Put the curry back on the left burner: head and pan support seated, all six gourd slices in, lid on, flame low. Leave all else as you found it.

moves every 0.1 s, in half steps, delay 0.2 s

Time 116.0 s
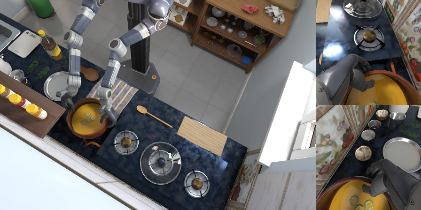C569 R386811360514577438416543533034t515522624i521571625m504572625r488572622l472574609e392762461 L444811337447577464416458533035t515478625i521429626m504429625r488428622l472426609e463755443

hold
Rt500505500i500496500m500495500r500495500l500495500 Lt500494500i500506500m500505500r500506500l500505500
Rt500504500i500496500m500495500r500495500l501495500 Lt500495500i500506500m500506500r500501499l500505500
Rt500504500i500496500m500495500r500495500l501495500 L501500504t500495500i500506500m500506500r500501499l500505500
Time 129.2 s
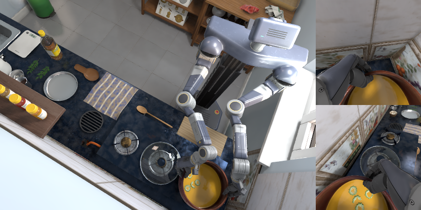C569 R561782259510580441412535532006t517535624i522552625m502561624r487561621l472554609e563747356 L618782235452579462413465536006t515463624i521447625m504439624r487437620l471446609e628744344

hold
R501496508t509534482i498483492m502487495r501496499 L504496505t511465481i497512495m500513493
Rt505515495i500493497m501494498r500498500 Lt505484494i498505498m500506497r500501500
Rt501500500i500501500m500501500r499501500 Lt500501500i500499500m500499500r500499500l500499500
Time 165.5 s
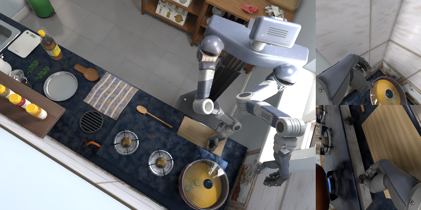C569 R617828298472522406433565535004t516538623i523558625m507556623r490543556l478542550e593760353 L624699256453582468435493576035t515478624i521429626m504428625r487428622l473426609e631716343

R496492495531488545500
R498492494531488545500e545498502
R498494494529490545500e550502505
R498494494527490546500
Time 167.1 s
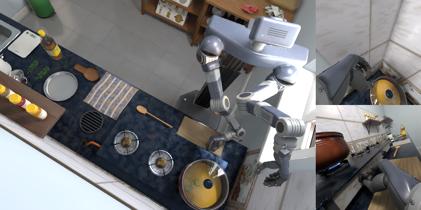C569 R617828298455542421411471536004t517538623i522558626m506555623r490543556l478542550e618767360 L624699255453582468435493576035t515478624i521429626m504428625r487428622l473426609e631716342

Rt498516494i499490496m500498499
Rt499500500i499501500m501501501
Rt500498500i500502500m501502501
Rt500498499i500503500m500504500
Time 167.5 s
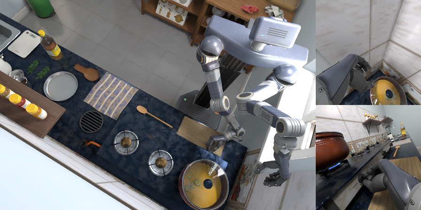C569 R617828299455541421411471535007t517535624i521559626m507555624r490543556l478542550e617766360 L624699256453582468435493576035t515478624i521429626m504428625r487428622l473426609e631716343

Rt500497499i500504500m500505500
Rt499490500i501511500m500511501r500498503l500498503
Ri502513500r500497504l500499503
Ri503512500m500507501r500498507l501498506
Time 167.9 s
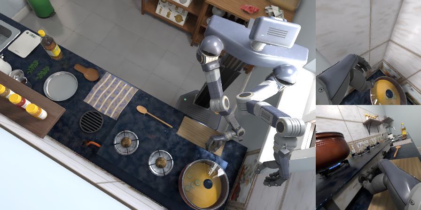C569 R617828298456542421411471535022t516528624i522566625m507564624r490542558l478541552e617766360 L624699256453582468435493576035t515478624i521429626m504428625r487428622l473426609e631716343

Ri502501500l501499503
Rr500500504
R507494515500498500500i500496500l500500502
R517486528r500500502
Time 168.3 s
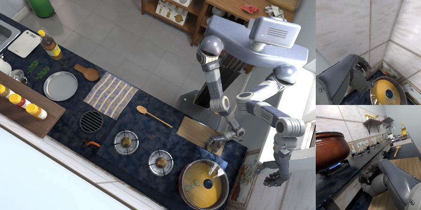C569 R617828299456542421411471535030t516524624i524571625m507569625r490540564l479540556e617766360 L624699256453582468435493576035t515478624i521429626m504428625r487428622l473426609e631716343

R516482530499498490500r500500502
R509484529499498477500l500500502
R502484525501498470500
R499482523502496466500
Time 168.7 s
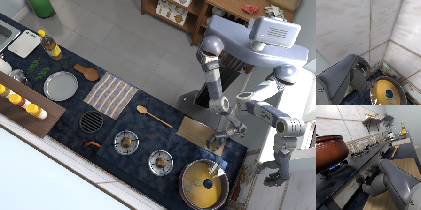C569 R620825304461545420408479533030t516524624i524569625m507569625r490540566l478540558e612761356 L624699256453582468435493576035t515478624i521429626m504428625r487428622l473426609e631716343

R499482523502496466500
R499482523500498466500e444470484
R499484523500498466500l501499500e444472489
R501484523502498466500
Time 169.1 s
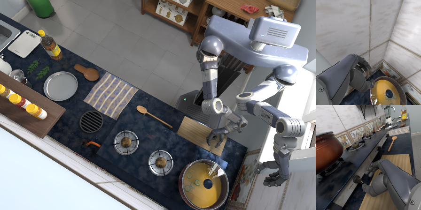C569 R621821309478555419405506531030t516524624i524569625m507569625r490540566l478540559e599754351 L624699256453582468435493576035t515478624i521429626m504428625r487428622l473426609e631716343

R500486521501498470500
R499488517501498477500
R499492511499500485500
hold
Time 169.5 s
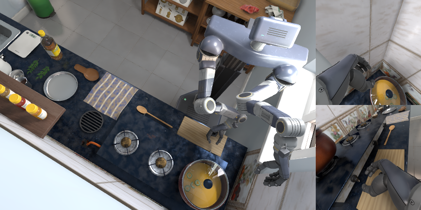C569 R621819313490559420407524529030t516524624i524569625m507569625r490540566l479539559e587750350 L624699256453582468435493576035t515478624i521429626m504428625r487428622l473426609e631716343

R501498502500500500500
hold
hold
R501500502
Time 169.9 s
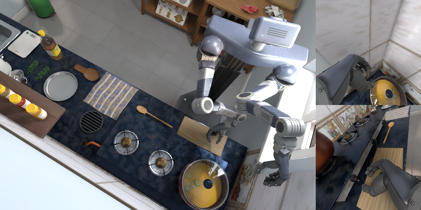C569 R621818313491559420408526530030t516524624i524569625m507569625r490540566l479539559e586750350 L624699256453582468435493576035t515478624i521429626m504428625r487428622l473426609e631716343

hold
hold
hold
hold
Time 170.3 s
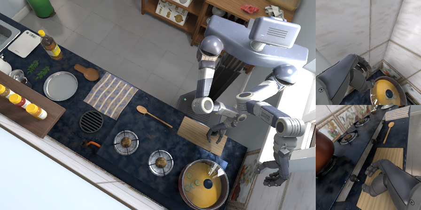C569 R621818313491559420408526530030t516524624i524569625m507569625r490540566l479539559e586750350 L624699256453582468435493576035t515478624i521429626m504428625r487428622l473426609e631716343

hold
hold
hold
hold
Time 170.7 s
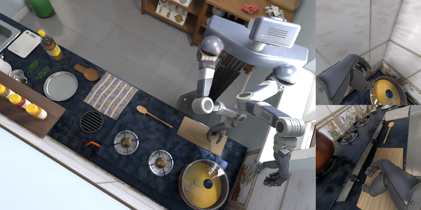C569 R621818313491559420408526530030t516524624i524569625m507569625r490540566l479539559e586750350 L624699256453582468435493576035t515478624i521429626m504428625r487428622l473426609e631716343

done
